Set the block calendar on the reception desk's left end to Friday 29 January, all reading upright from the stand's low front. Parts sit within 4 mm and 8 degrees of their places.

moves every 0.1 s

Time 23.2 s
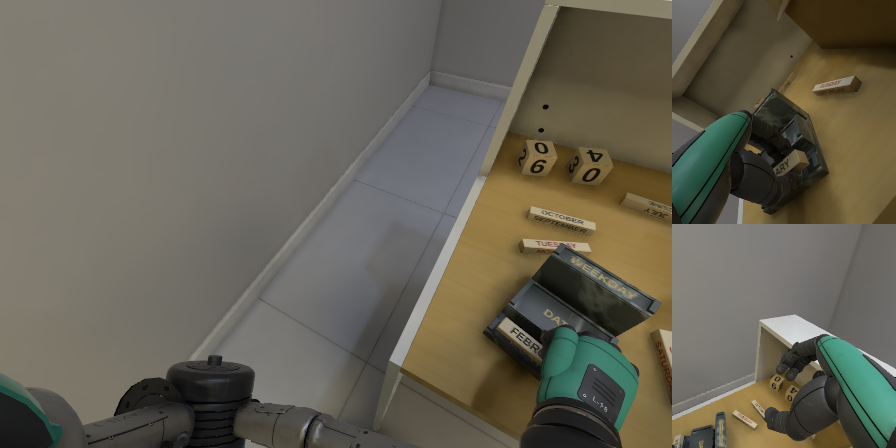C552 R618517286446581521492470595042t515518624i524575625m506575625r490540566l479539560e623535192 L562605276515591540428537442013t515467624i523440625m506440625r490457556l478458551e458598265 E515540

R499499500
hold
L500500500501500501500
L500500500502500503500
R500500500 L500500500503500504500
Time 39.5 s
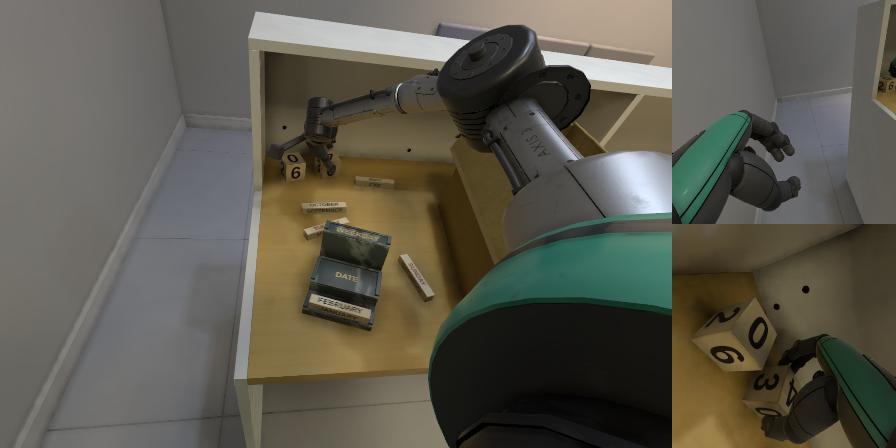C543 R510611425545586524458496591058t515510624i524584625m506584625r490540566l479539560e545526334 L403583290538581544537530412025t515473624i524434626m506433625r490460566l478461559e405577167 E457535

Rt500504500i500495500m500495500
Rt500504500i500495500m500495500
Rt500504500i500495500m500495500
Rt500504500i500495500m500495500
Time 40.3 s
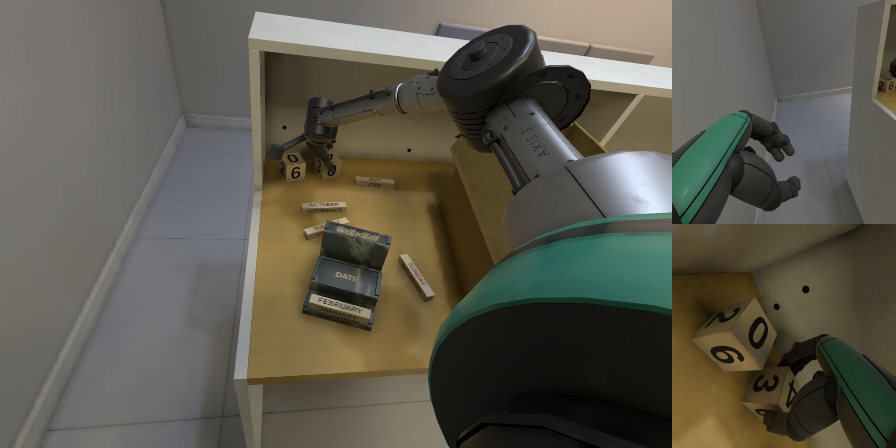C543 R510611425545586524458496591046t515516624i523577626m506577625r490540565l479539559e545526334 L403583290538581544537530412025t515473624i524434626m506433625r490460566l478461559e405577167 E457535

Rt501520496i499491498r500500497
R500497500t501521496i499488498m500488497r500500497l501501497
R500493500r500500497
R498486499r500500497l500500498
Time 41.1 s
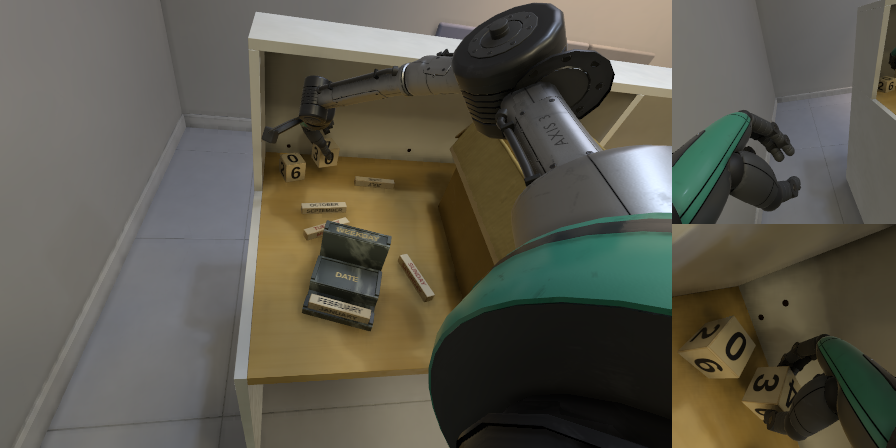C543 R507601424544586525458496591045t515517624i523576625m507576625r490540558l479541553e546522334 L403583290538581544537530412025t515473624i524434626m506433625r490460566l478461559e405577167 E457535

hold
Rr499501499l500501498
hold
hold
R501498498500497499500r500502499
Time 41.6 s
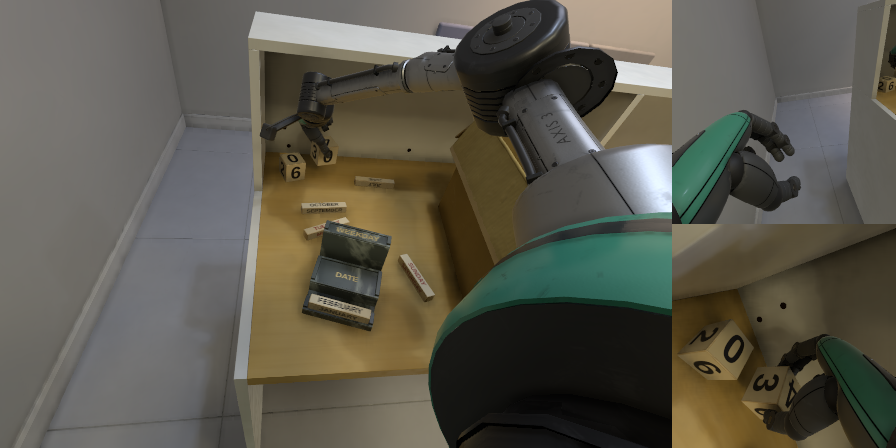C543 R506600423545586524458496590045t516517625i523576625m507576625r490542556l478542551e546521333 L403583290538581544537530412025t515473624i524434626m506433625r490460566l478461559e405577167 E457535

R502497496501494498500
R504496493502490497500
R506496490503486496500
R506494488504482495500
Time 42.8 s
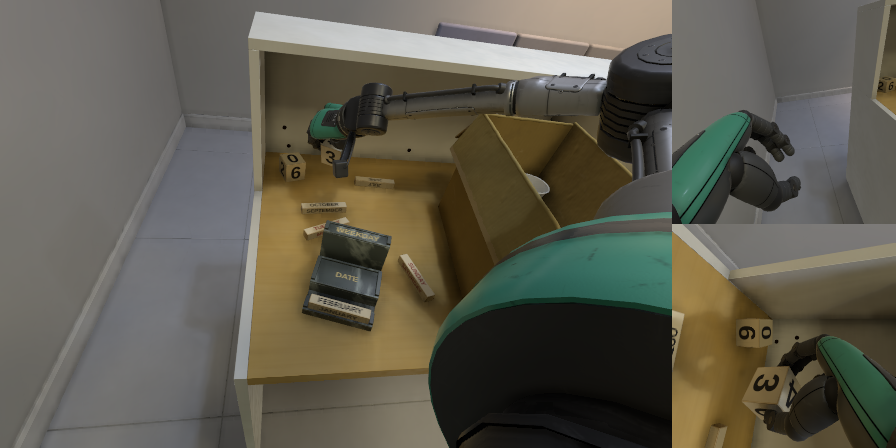C543 R512592407528576558408503540045t515517624i523576625m506576625r490543556l478542551e579519323 L403583290538581544537530412025t515473624i524434626m506433625r490460566l478461559e405577167 E457535

R508490477498481495500
R507489476498481496500e522497483
R506489476498482496500e512477484
R507489474497482496500e503461484
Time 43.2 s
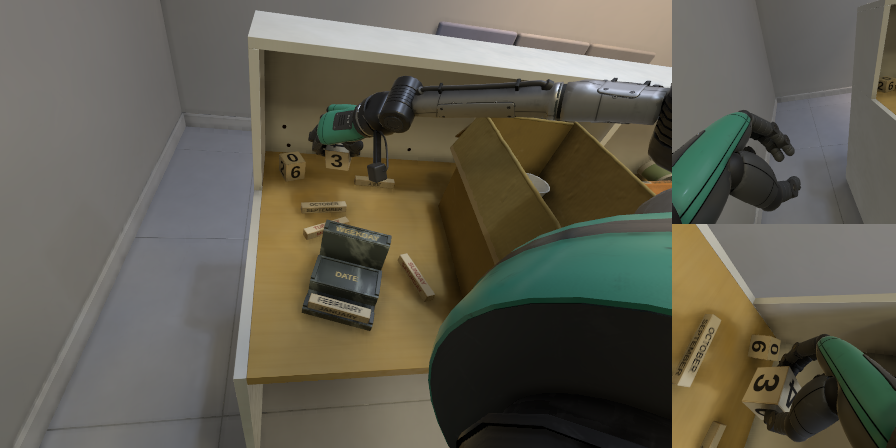C543 R513589397516577562401509514045t515517624i523576625m506576625r490543556l478542551e588517316 L403582290538581544537530412025t515473624i524434626m506433625r490460566l478461559e405577167 E457535

R509488473496482496500e505466483
R510488472496482497500e514486481
R509487471496482497500e521502481
R508490468495481497500e520507482
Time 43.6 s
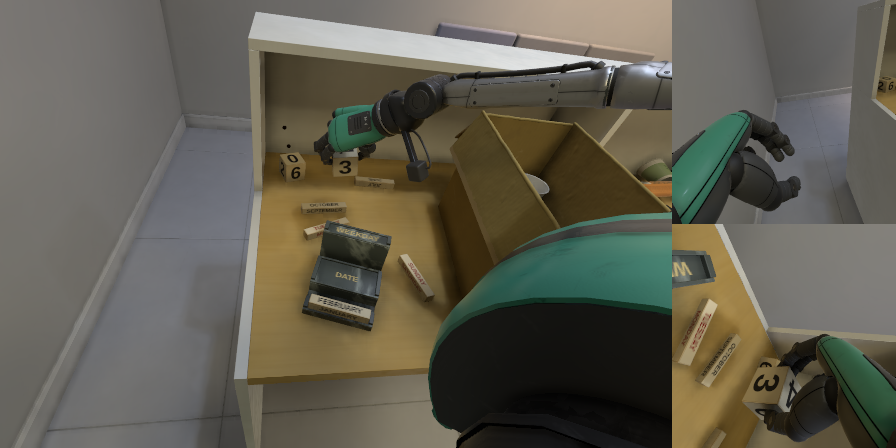C543 R514585387504579562401512490045t515517624i523576625m506576625r490543556l478542551e593510310 L403583290538581544537530412025t515473624i524434626m506433625r490460566l478461559e405577167 E457535

R506489467494481498500
R505491466494481498500
R505490466494481498500
R505492465494480499500
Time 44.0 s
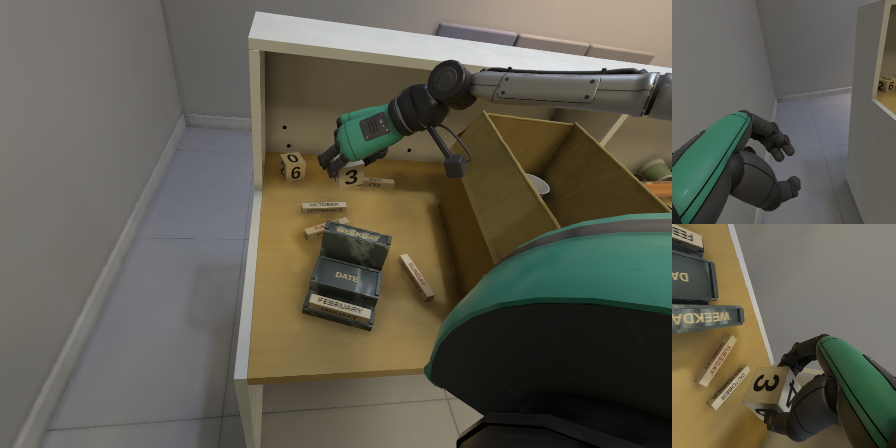C543 R515581373489583555408513463045t515517624i523576625m506576625r490543556l478542551e599512303 L403583290538581544537530412025t515473624i524434626m506433625r490460566l478461559e405577167 E457535

R505493466495480499500
R504495466495480499500
R504497467495481500500
R503498468496480500500
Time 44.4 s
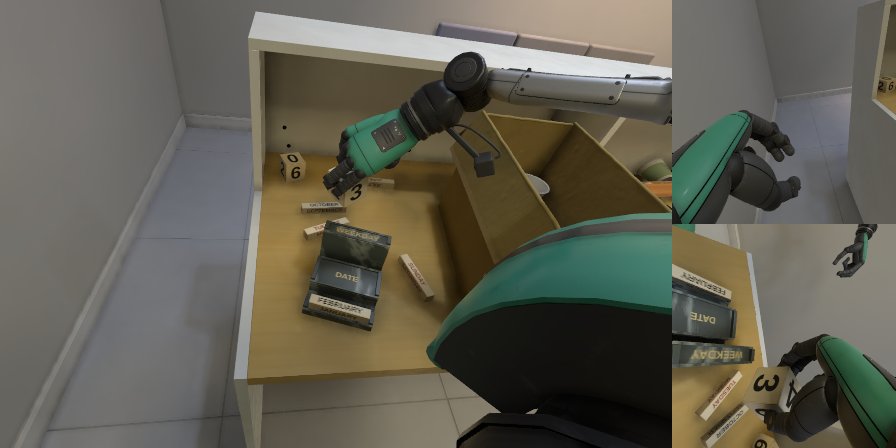C543 R516579358473586544424510436045t515517624i523576625m506576625r490543556l478542551e603513298 L403583290538581544537530412025t515473624i524434626m506433625r490460566l478461559e405577167 E457535

R503500470497480500500
R503502471498480500500e502499496
R502504473499480500500
R501505475500480500500
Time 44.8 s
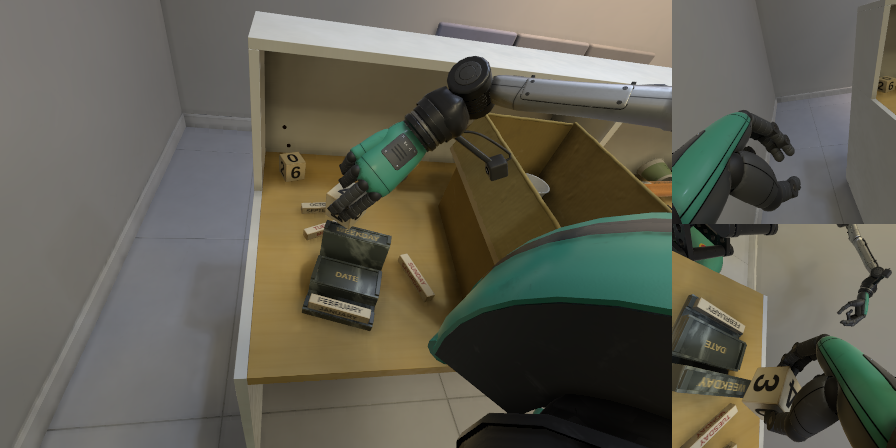C543 R516579347463586535442509419045t515517624i523576625m506576625r490543556l478542551e604513297 L403582290538581544537530412025t515473624i524434626m506433625r490460566l478461559e405577167 E457535

R500507477501480500500
R500509478502480499500
R500510481503480499500
R500513484503483499500
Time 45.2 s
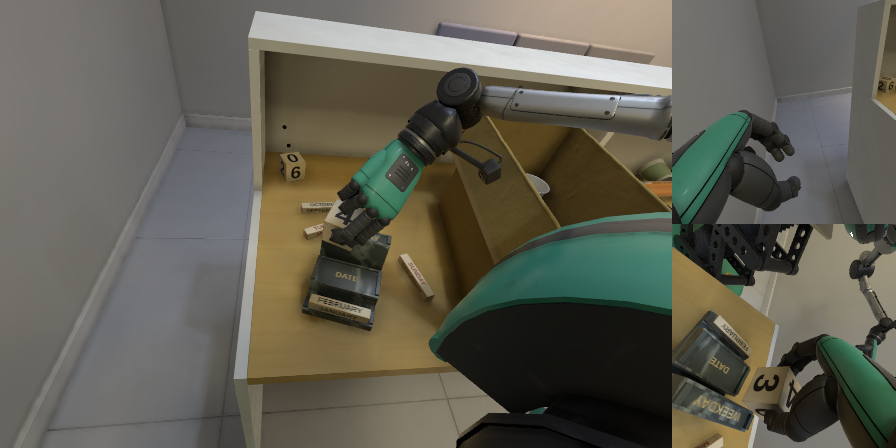C543 R515583337453585525470512405045t515517624i523576625m506576625r490543556l478542551e604515298 L403582290538581544537530412025t515473624i524434626m506433625r490460566l478461559e405577167 E457535

R500517488502486499500
R500521492501491499500
R500524497501495499500
R500522499
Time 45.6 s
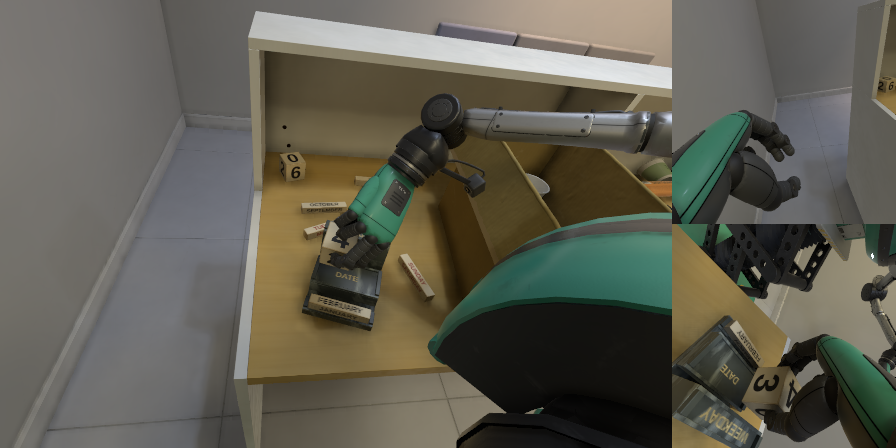C543 R515591334451585521481514403045t515517624i523576625m506576625r490543556l478542551e603518301 L403582290538581544537530412025t515473624i524434626m506433625r490460566l478461559e405577167 E457535

R500515500
R500507500
hold
R501500499
hold
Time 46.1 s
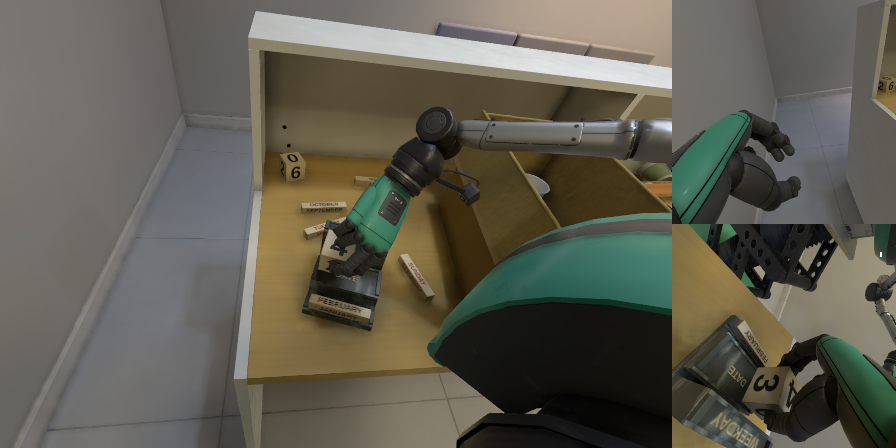C543 R515595334451585521481514403045t515517624i523576625m506576625r490543556l478542551e602519302 L403582290538581544537530412025t515473624i524434626m506433625r490460566l478461559e405577167 E457535

hold
R499503499501500499500
R498506498502499499500
R497508497503499499500
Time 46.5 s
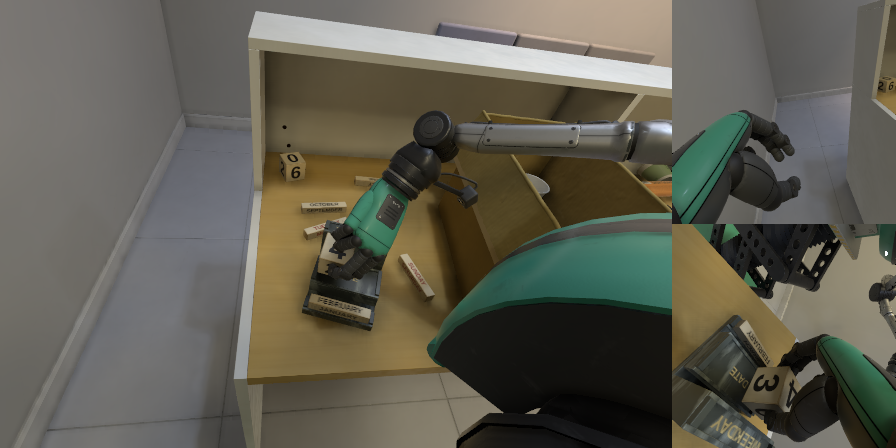C543 R515597334452585522482516403045t515517624i523576625m506576625r490543556l478542551e602519303 L403582290538581544537530412025t515473624i524434626m506433625r490460566l478461559e405577167 E457535

R498507497503499499500
R499506498
R500505499
R501505500
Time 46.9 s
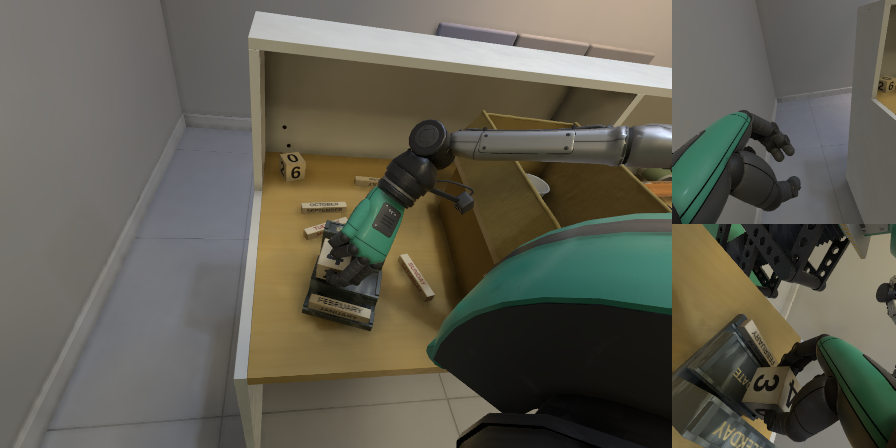C543 R514599333453585524483518403045t515517624i523576625m506576625r490543556l478542551e601519303 L403582290538581544537530412025t515473624i524434626m506433625r490460566l478461559e405577167 E457535

R500504499
hold
R500501498
R500501499498500500500
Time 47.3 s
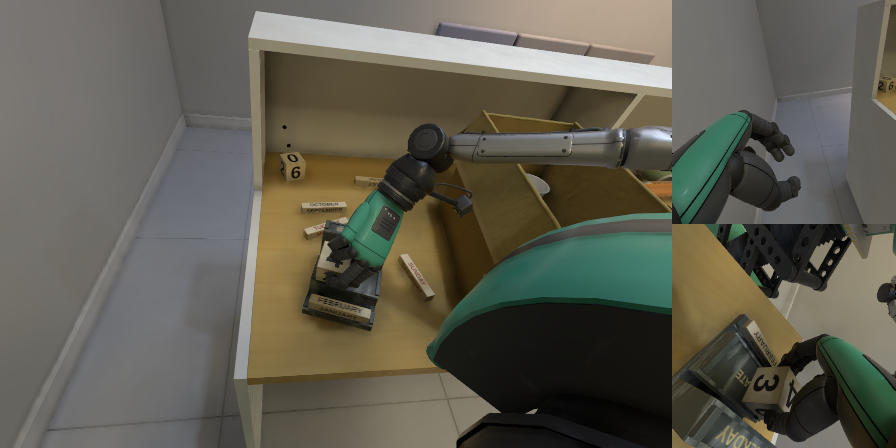C543 R514601333453585524483518403045t515517624i523576625m506576625r490543556l478542551e601520303 L403582290538581544537530412025t515473624i524434626m506433625r490460566l478461559e405577167 E457535

R500502501497500500500
hold
R501501501499500500500
hold
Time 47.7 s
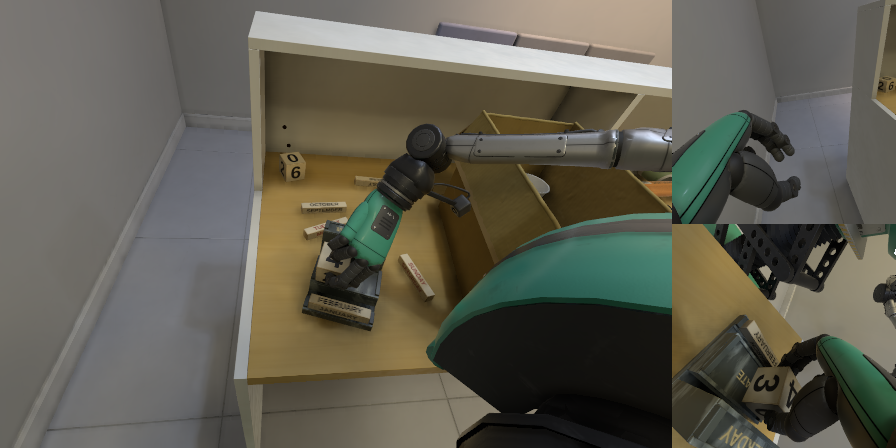C543 R514601333453585521483515403045t515516624i523576625m506576625r490543556l478542551e601521304 L403582290538581544537530412025t515473624i524434626m506433625r490460566l478461559e405577167 E457535

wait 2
Rt500511498i500495499m500495499
Rt501500500i500499500m500499500
Rt500499500i500501500m500501500
Rt500499500i500502500m500502500
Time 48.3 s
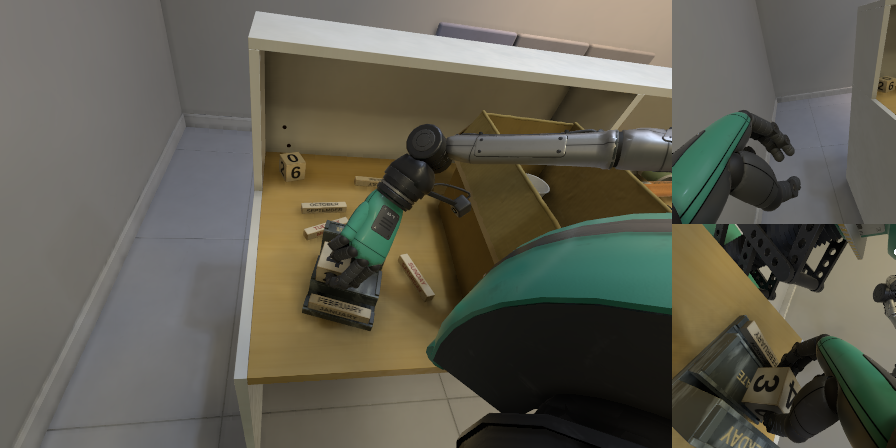C543 R514601333453585521483515403048t515514624i523577625m506577625r490543556l478542551e601521304 L403582290538581544537530412025t515473624i524434626m506433625r490460566l478461559e405577167 E457535

Rt500499500i500503500m500503500
Rt500498500i500503500m500503500
R500499499t500496500i500504500m500504500r500498504l500499503
Rt500497500
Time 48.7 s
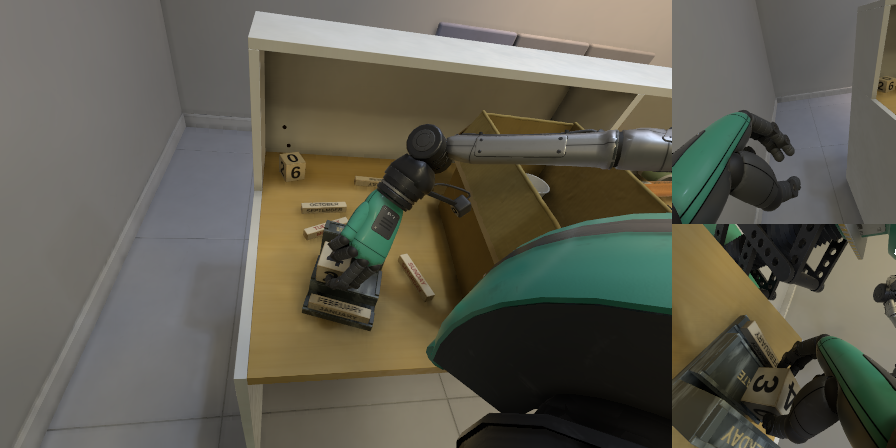C543 R515601333453585521483515403054t515511624i523580625m506581625r490542557l478542551e601521304 L403582290538581544537530412025t515473624i524434626m506433625r490460566l478461559e405577167 E457535

Rr500498507l501498506
Ri500501500l500499503
Rt500501500r500500504
Rr500500502l500500502
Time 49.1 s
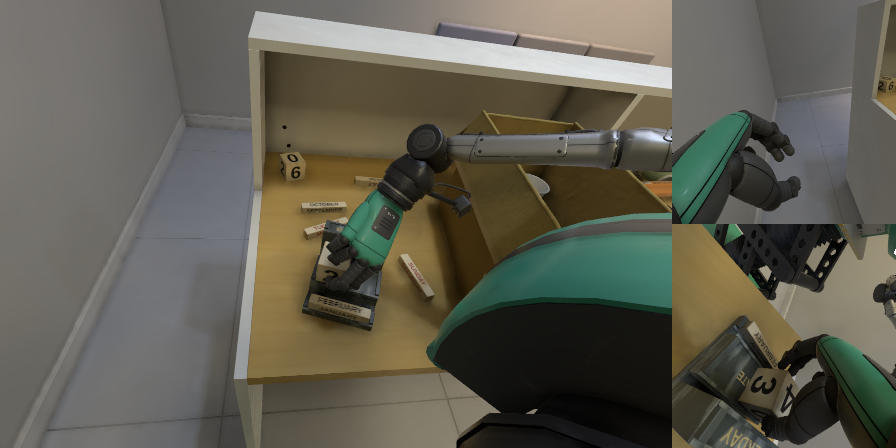C543 R515601333453585521483515403058t515510624i523582625m506582625r490541564l478540556e601521304 L403582290538581544537530412025t515473624i524434626m506433625r490460566l478461559e405577167 E457535

R501499500r500500502
R501498499t500502500
R503494498r500500501l500500502
R505490497
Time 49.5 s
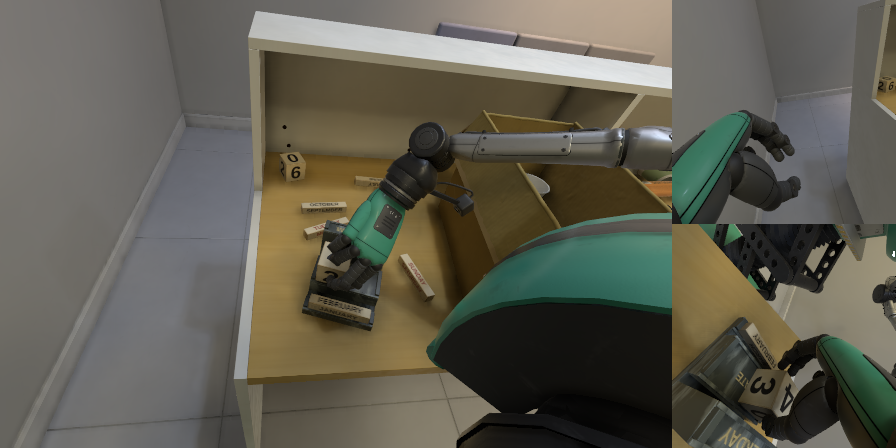C543 R515600333453585521483515403057t515511624i523582625m506582625r490541566l478540559e601520303 L403582290538581544537530412025t515473624i524434626m506433625r490460566l478461559e405577167 E457535

R508484496l501500501
R511480494l501499501
R511479493
R509483495t500499500
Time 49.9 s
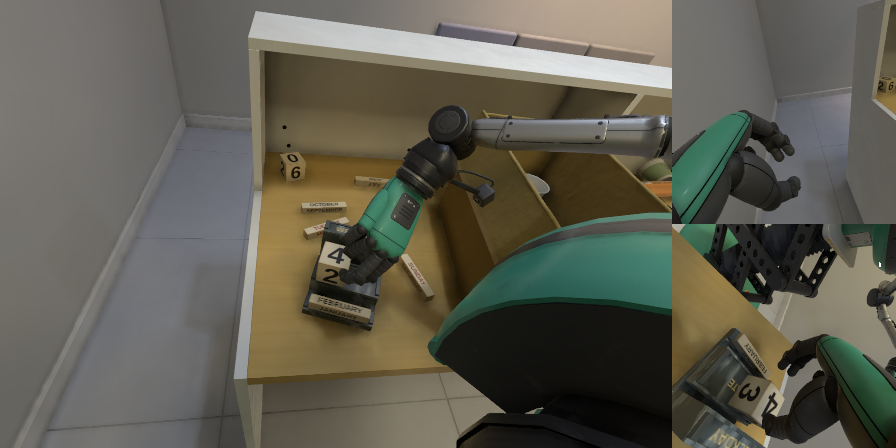C543 R519592331453585522483515403056t515511624i523582625m506582625r490540566l479539560e604515298 L403582290538581544537530412025t515473624i524434626m506433625r490460566l478461559e405577167 E457535

R505490497
R502496499
hold
hold
R499492499
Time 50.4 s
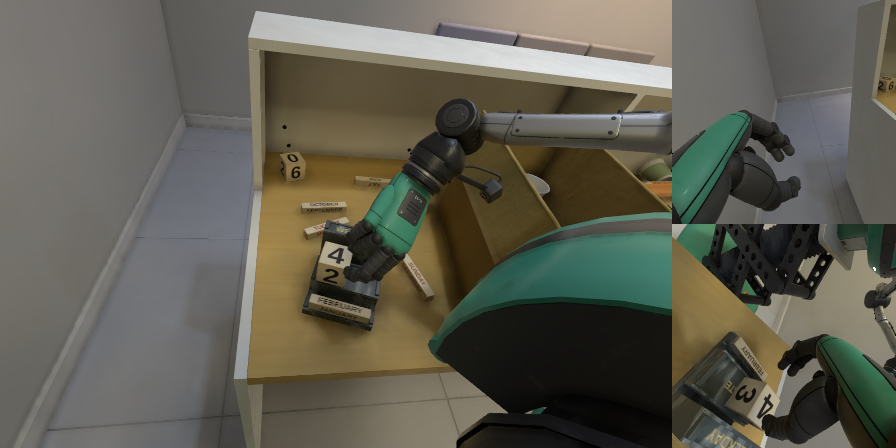C543 R520591330453585521483515403057t515511624i523582625m506582625r490540566l479539560e604514296 L403582290538581544537530412025t515473624i524434626m506433625r490460566l478461559e405577167 E457535

R498484497
R496470495e502491491
R494460493
R492452491
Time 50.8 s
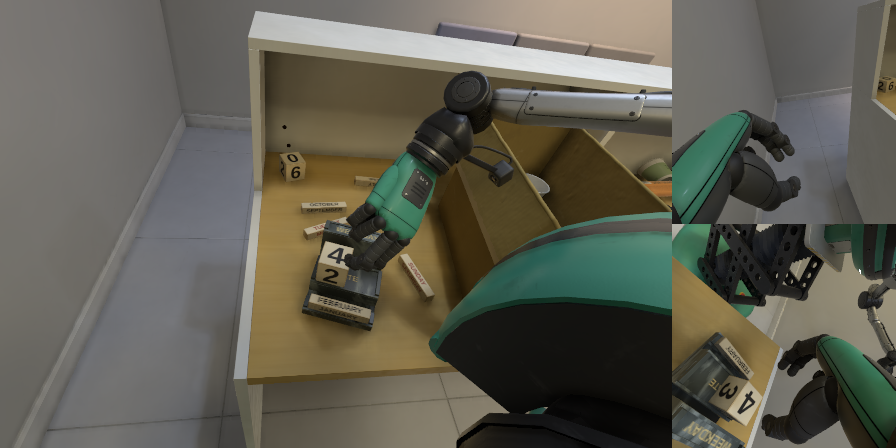C543 R519580328453586522483515403057t515511624i523582625m506582625r490540566l479539560e605511293 L403582290538581544537530412025t515473624i524434626m506433625r490460566l478461559e405577167 E457535

R492450491499500501500
R492449491
R492449491m501501500
R492450491e500498500
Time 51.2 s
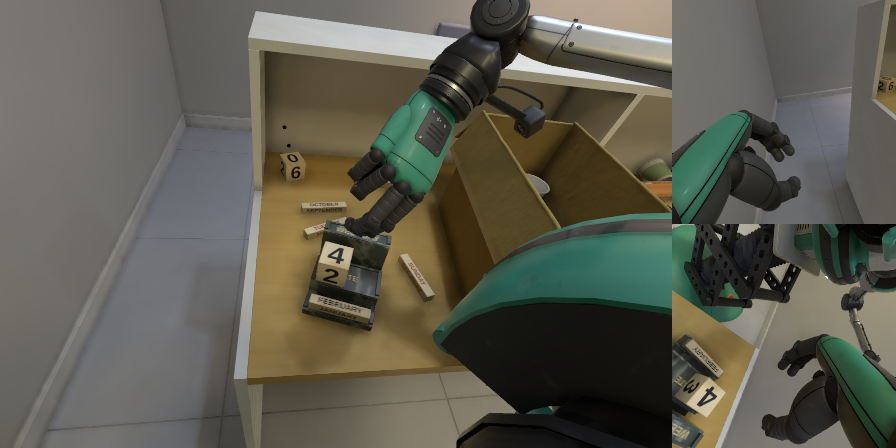C543 R516563326453585521483515403057t515511624i523582625m506582625r490540566l479539560e606511290 L403582290538581544537530412025t515473624i524434626m506433625r490460566l478461559e405577167 E457535

R493454492e499498502
R494464494
R496476495
R498488498
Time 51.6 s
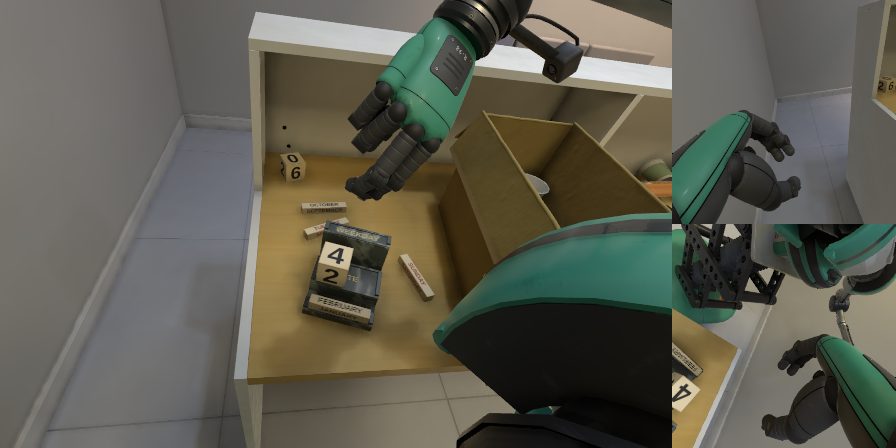C543 R514545323453586522483515403057t515511624i523582625m507583625r490540566l479539560e605510292 L403583290538581544537530412025t515473624i524434626m506433625r490460566l478461559e405577167 E457535

hold
hold
hold
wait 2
R499500500
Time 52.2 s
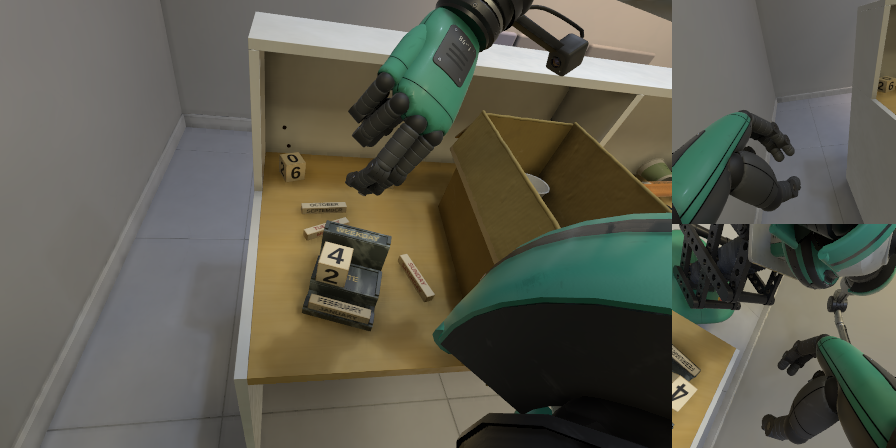C543 R514544322453585521483515403057t515511624i523582625m507583625r490540566l479539560e605511292 L403583290538581544537530412025t515473624i524434626m506433625r490460566l478461559e405577167 E457535

hold
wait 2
B500500498
B500502493
B500504484
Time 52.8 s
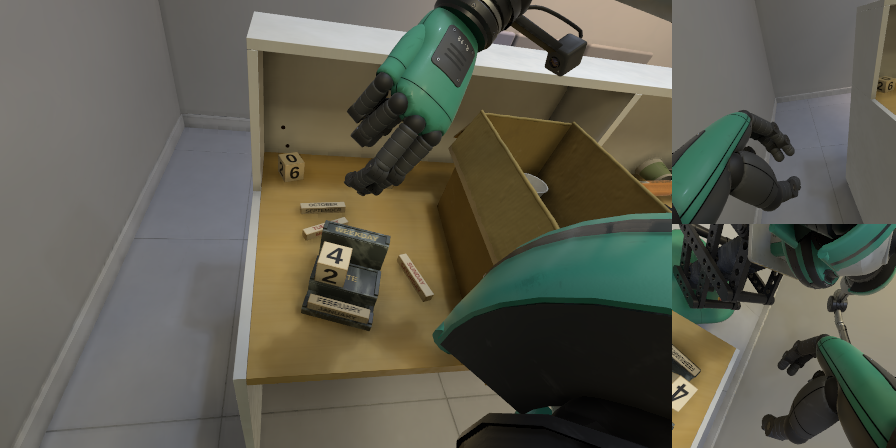C543 R513544323453585521483515403057t515511624i523582625m507583625r490540566l479539560e606511292 L403583290538581544537530412025t515473624i524434626m506433625r490460566l478461559e405577167 E457535

B500506475
B501508466
B501511458
B501513449
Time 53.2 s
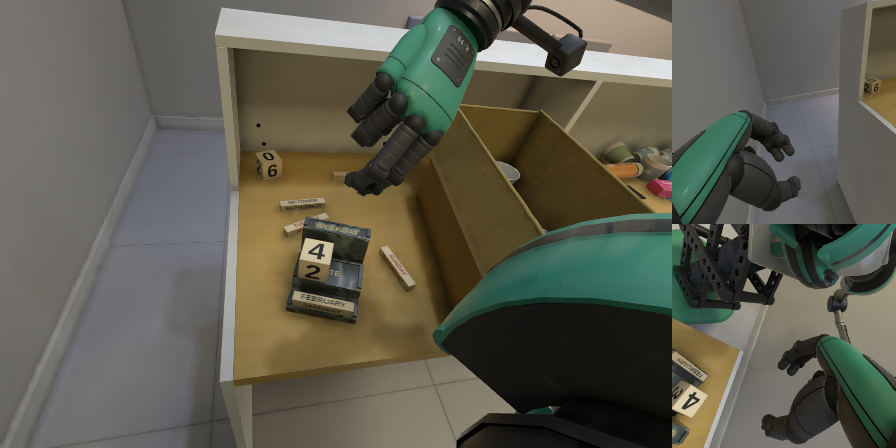C543 R513545322453585521483515403057t515511624i523582625m507583625r490540566l479539560e605511292 L403582290538581544537530412025t515473624i524434626m506433625r490460566l478461559e405577167 E457535

B501514442
B501515435
B502517429
B502518423
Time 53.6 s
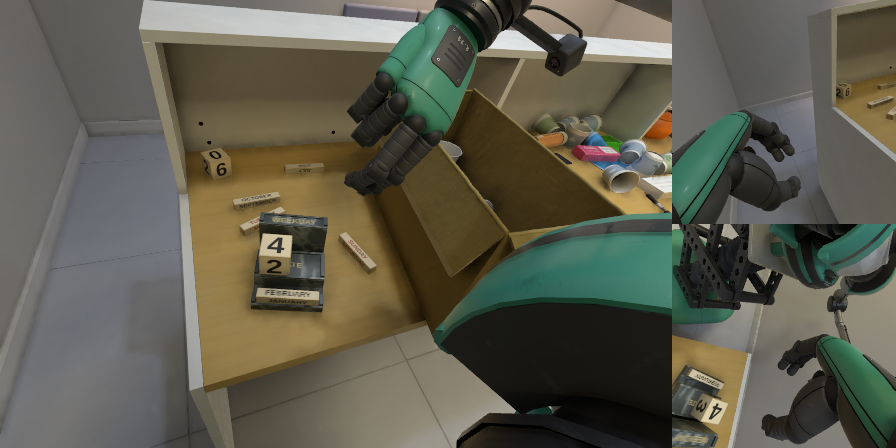C543 R513545323453585521483515403057t515511624i523582625m507583625r490540566l479539560e605511292 L403583290538581544537530412025t515473624i524434626m506433625r490460566l478461559e405577167 E457535

B502520419
B502520416
B502521413
B502521411
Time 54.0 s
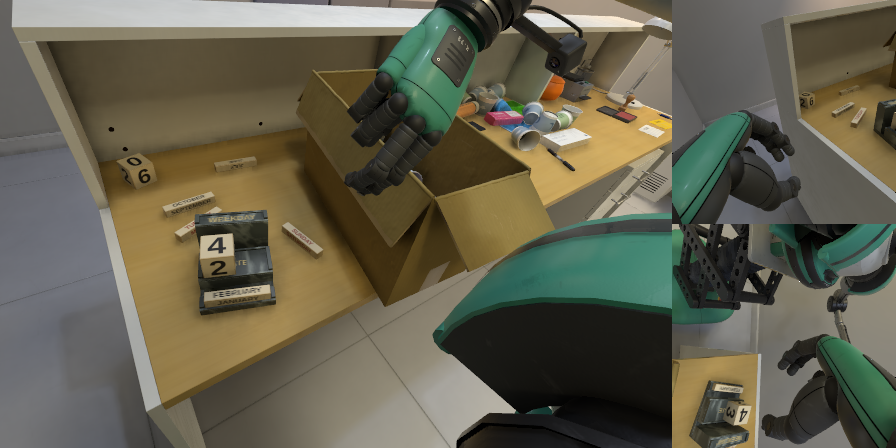C543 R513544323452585521483515403057t515511624i523582625m507583625r490540566l479539560e607511289 L403582290538581544537530412025t515473624i524434626m506433625r490460566l478461559e403577170 E457535

B502522410
B503522410
B503522411
B502521413
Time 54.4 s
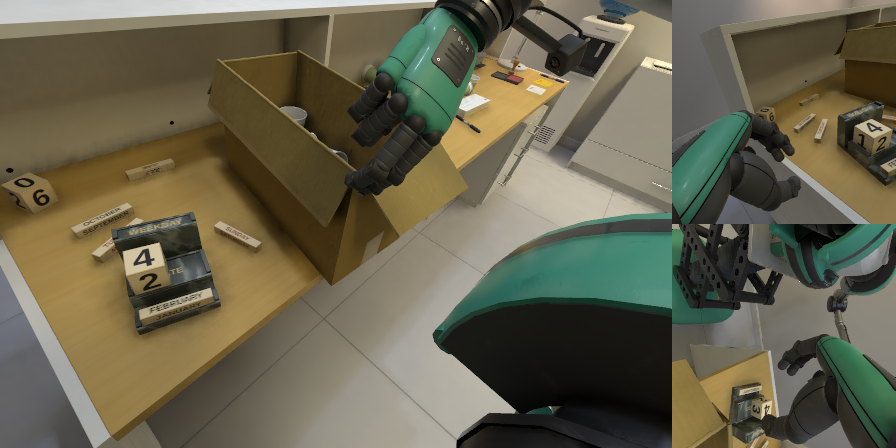C543 R513544323452585521483515403057t515511624i523582625m507583625r490540566l479539560e605511292 L403583290538581544537530412025t515473624i524434626m506433625r490460566l478461559e405577167 E457535

B502520416
B502519419
B502518424
B502517430
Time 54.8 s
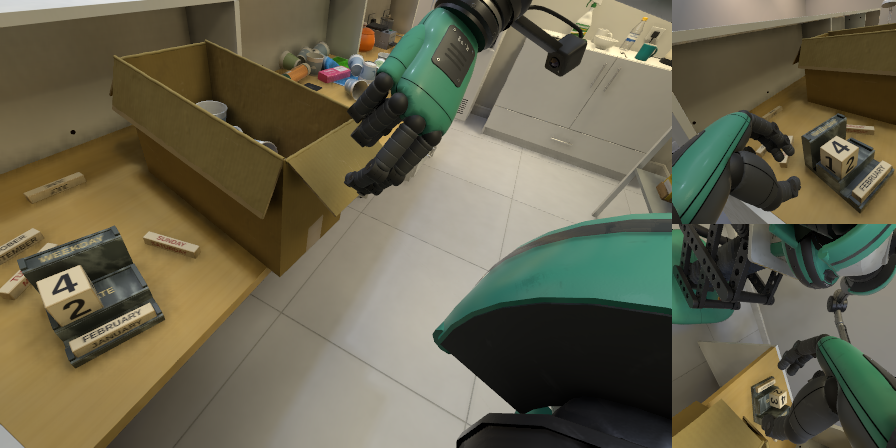C543 R513544323452585521483515403057t515511624i523582625m507583625r490540566l479539560e605511292 L403583290538581543537530412025t515473624i524434626m506433625r490460566l478461559e405577167 E457535

B502515436
B501514443
B500512451
B500510459
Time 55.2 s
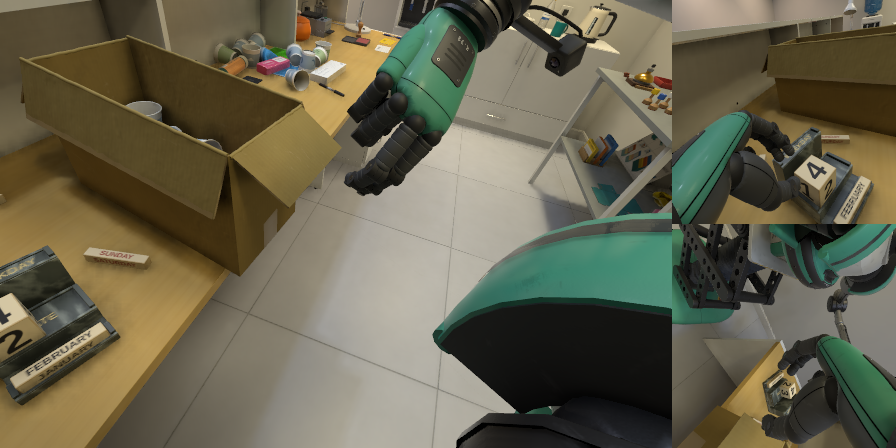C543 R513545322453585521483515403057t515511624i523582625m507583625r490540566l479539560e605511292 L403583290538581543537529412025t515473624i524434626m506433625r490460566l478461559e405577167 E457535

B501508467
B501506476
B500504485
hold
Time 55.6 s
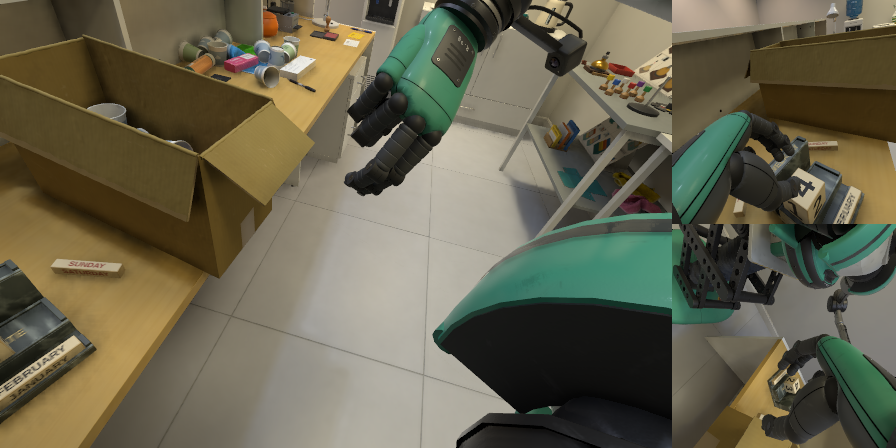C543 R513544323453585521483515403057t515511624i523582625m507583625r490540566l479539560e606511292 L403583290538581544537530412025t515473624i524434626m506433625r490460566l478461559e405577168 E457535

hold
hold
hold
hold
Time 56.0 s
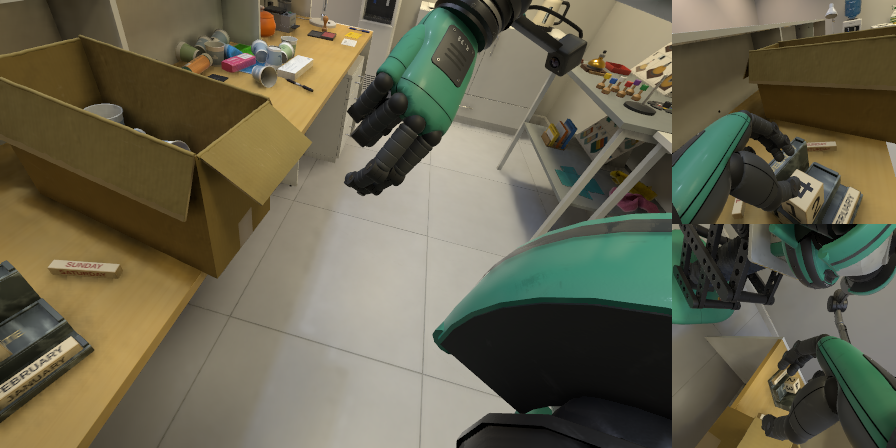C543 R513545323453585521483515403057t515511624i523582625m507583625r490540566l479539560e605511292 L403582290538581544537530412025t515473624i524434626m506433625r490460566l478461559e405577167 E457535

hold
hold
E502499
E518499
E547497
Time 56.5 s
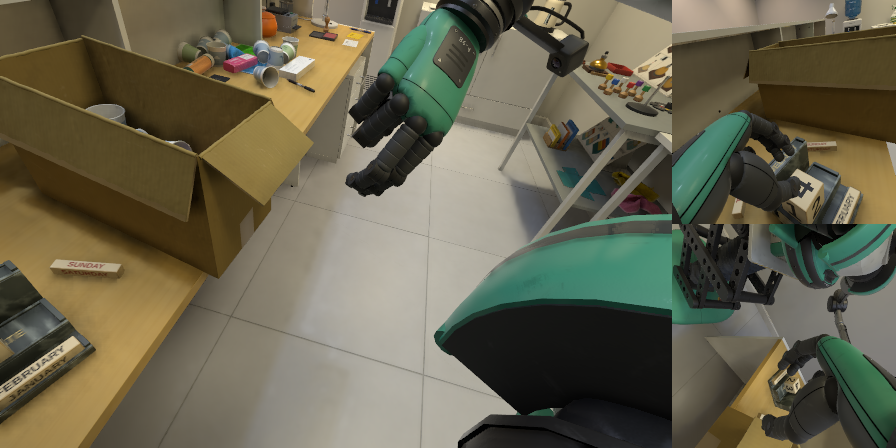C543 R514545322453585522482515403057t515511624i523582625m507583625r490540566l479539560e606511291 L404583291539581543536530412025t515473624i524434626m506433625r490460566l478461559e404577168 E457535

E583496
E615494
E638493
E647492
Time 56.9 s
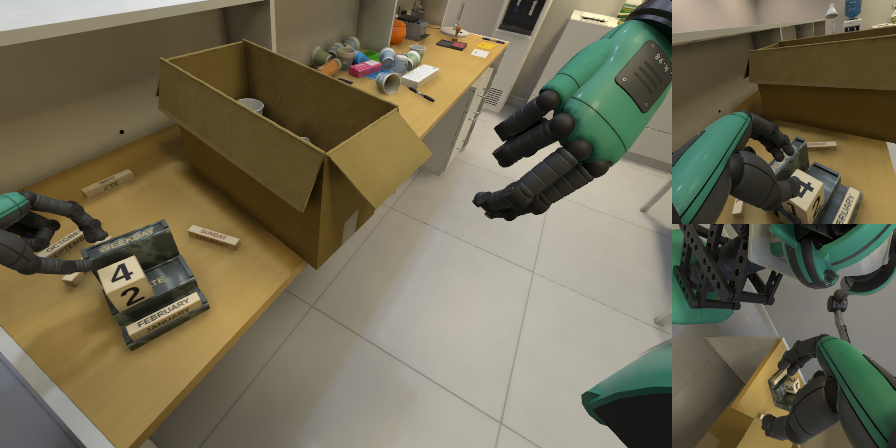C545 R549544309464585538446515417057t515511624i523582625m507583625r490540566l479539560e622510246 L435582322552581525500530404025t515473624i524434626m506433625r490460566l478461559e389576208 E480533

E643492
E623493
E592495
hold
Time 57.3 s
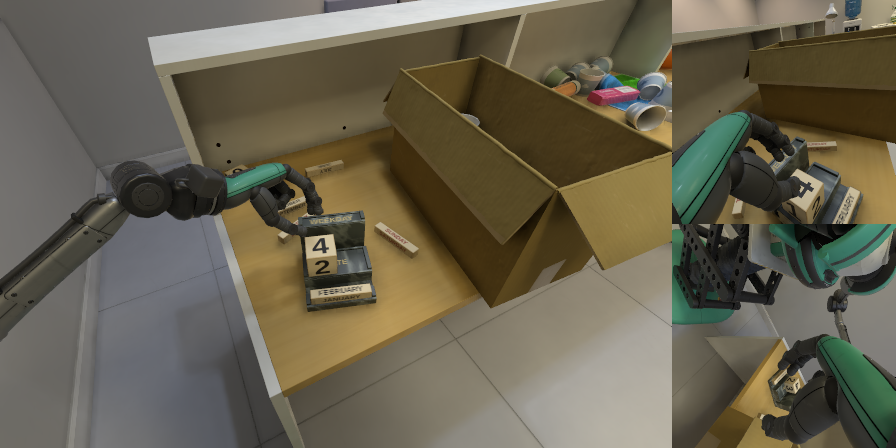C544 R582544276486585550414515451057t515511624i523582625m507583625r490540566l479539560e617510186 L486582341558581498456530415025t515473624i524434626m506433625r490460566l478461559e393576261 E508532

hold
hold
hold
hold
hold
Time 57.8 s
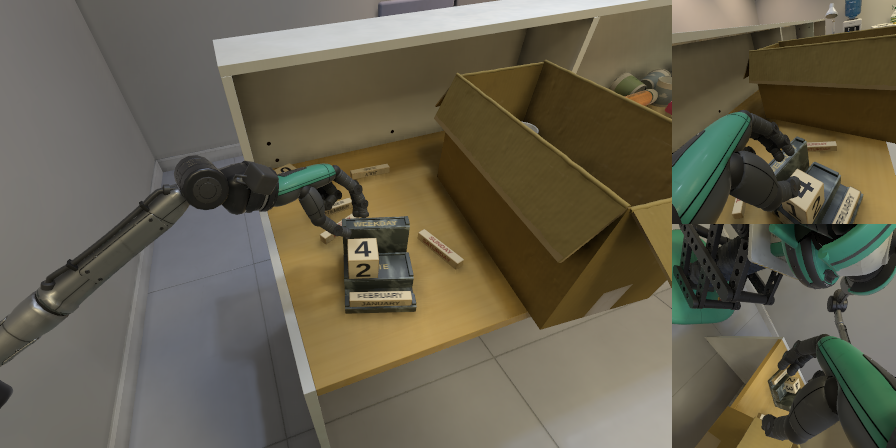C543 R587544265493585552408515463057t515511624i523582625m507583625r490540566l479539560e610511171 L501582341557581491445530422025t515473624i524434626m506433625r490460566l478461559e398577275 E516531

hold
L498501504502500502500t500504500i500495500m500496500
L495502510503500505500t500510500i500489500m500490500
L492505519506500509500t500515500i500485500m500486500
L489506526509501513500t500517500i500483500m500484500
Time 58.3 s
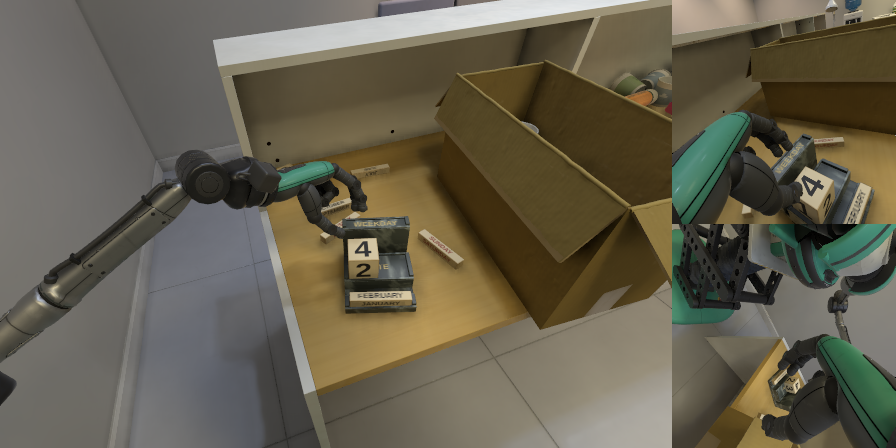C543 R587544265493585552408515463057t515511624i523582625m507583625r490540566l479539560e610511171 L500583344554584493444529423039t515480624i524426626m506426625r490460566l478461559e399576277 E516531

L487508531511501515500t500518500i500483500m500483500
L486508533512501516500t500513500i500488500m500487500
L486509533512501517500m500493500
L485509533512501517500
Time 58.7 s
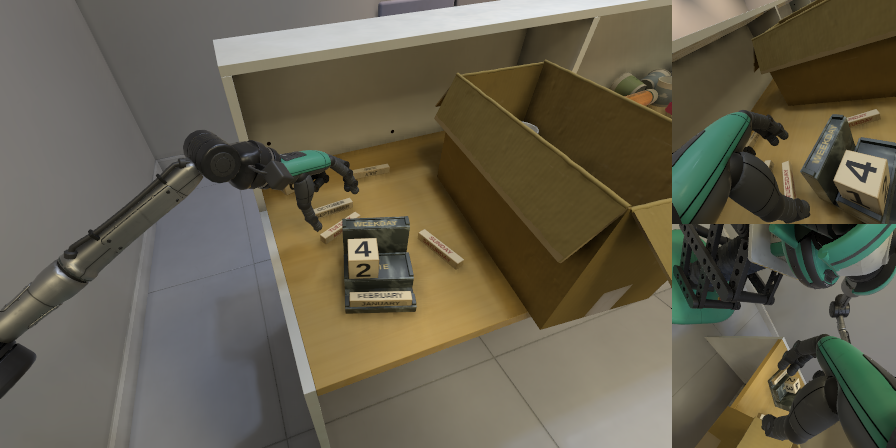C543 R587544265493585552408515463057t515511624i523582625m507583625r490540566l479539560e610511171 L493588358532594507435528429079t515500624i524407626m506406625r490460566l478461559e403573283 E516531

L486509532511500516500
L486510532512500516500
L486510532512501517500
L486510533512501517500
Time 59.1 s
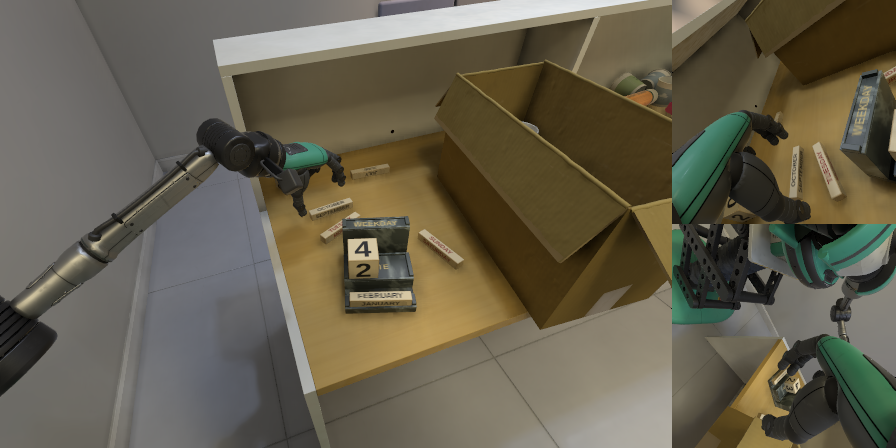C543 R587544265493585552408515463057t515511624i523582625m507583625r490540566l479539560e610511171 L487592372510597523429523434080t515501624i524406626m506406625r490460566l478461559e407571288 E516531

L486510533512501516500
L486511533512500516500
L486511532512500517500
L486510532512501517500
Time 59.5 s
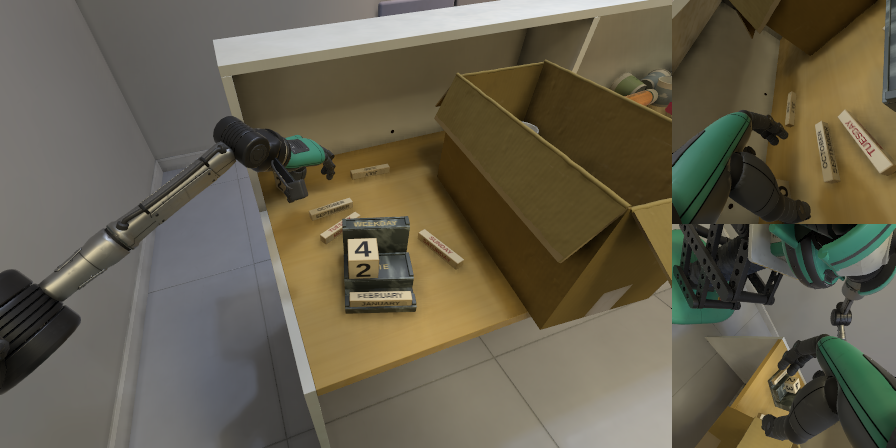C543 R587544265493585552408515463057t515511624i523582625m507583625r490540566l479539560e610511171 L481596385492593536424517437080t515501624i524406626m506406625r490460566l478461559e412570292 E516531

L486511532512501517500
L485511533512501516500
L487511531512501515500
L487511529511501514500
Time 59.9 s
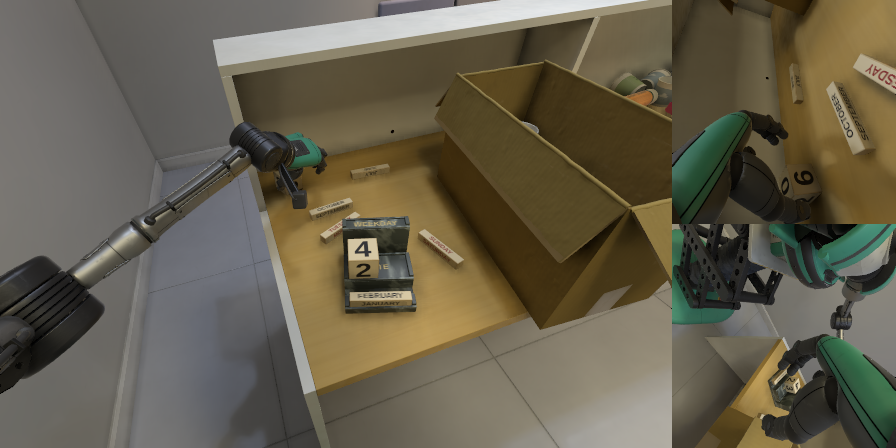C543 R587544265493585552408515463057t515511624i523582625m507583625r490540566l479539560e610511171 L474600400470580552420508440080t515501624i524406626m506406625r490460566l478461559e417569295 E516531

L491509522509501511500
L493506515506501508500
L497502507504500504500
hold
